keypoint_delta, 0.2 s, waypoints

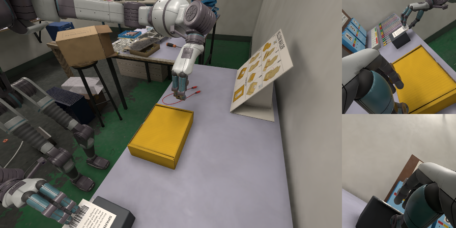R -288 452 112, 79 51 -33, 48 -86 -18, 24, tips 21 36 153, 30 80 155, 5 80 154. L 26 357 492, -1 100 -2, 36 2 93, 32, tips 21 -32 153, 30 -84 155, 6 -84 155. Base. Camera 533, -4 70 72, 100 5 0

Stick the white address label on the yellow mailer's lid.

R506501498497505501501498500t500500500i500500500m500500500 L500500500498500495501501504t500500500i500500500m500501500 B500500500
